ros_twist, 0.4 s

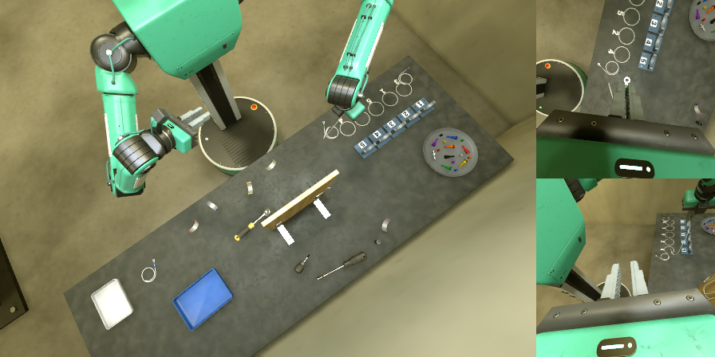R 420 -134 550, -27 83 -48, 95 31 0, 16. L 591 280 363, -3 37 -93, 100 10 0, 4. Base. Camera 818 -134 1183, -22 7 -97, 57 82 -8

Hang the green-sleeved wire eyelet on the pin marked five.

right_twist: {linear: {x: 0.000, y: -0.001, z: 0.000}, angular: {x: 0.00, y: 0.00, z: 0.00}}
right_gripper: {position: 0.016}
left_twist: {linear: {x: 0.017, y: -0.178, z: 0.008}, angular: {x: 0.52, y: -0.15, z: -1.56}}
left_gripper: {position: 0.000}
cmd_vel: {linear: {x: 0.000, y: 0.000}, angular: {z: 0.000}}
